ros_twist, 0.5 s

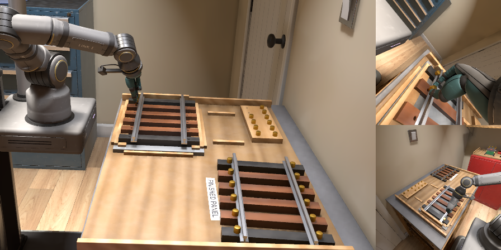R 327 22 75, 15 -1 -99, 11 99 1, 2, tips 14 28 104, 14 49 106, 6 38 53. Base. Camera 421 -1274 578, 5 91 -41, 100 -3 6

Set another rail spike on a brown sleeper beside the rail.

twist: {linear: {x: -0.001, y: 0.000, z: -0.015}, angular: {x: 0.00, y: 0.00, z: 0.00}}
gripper: {position: 0.000}
thumb: {thumb_x: 0.000, thumb_y: 0.000, thumb_z: 0.000}
index: {index_x: 0.000, index_y: 0.000, index_z: 0.000}
middle: {middle_x: 0.000, middle_y: 0.000, middle_z: 0.000}
cmd_vel: {linear: {x: 0.000, y: 0.000}, angular: {z: 0.000}}
